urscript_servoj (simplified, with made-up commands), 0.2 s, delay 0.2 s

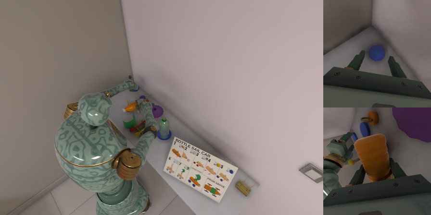R joints 68 -17 -79 38 95 -39 -113, 543 250 64, 20 75 -63, -23 -59 -78, 64. L joints 57 33 -43 53 41 -71 -109, 681 450 38, 50 35 -79, 57 -82 -1, 68. Torso joints 323. Base. Camera -78 -582 1230, 48 43 -76, 67 -75 0
right: servoj([1.1836, -0.2940, -1.3775, 0.6717, 1.6548, -0.6771, -1.9656])
right: rq_move(106)
left: servoj([0.9981, 0.5677, -0.7431, 0.9298, 0.7215, -1.2330, -1.9103])
left: rq_move(98)
set_torso([0.323])
set_base([0.000, 0.000, 0.0000])

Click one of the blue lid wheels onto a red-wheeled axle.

right: servoj([1.1842, -0.2963, -1.3773, 0.6677, 1.6561, -0.6801, -1.9658])
right: rq_move(112)
left: servoj([1.0751, 0.4828, -0.7753, 0.6604, 0.6872, -1.0481, -2.0380])
set_base([0.000, 0.000, 0.0003])
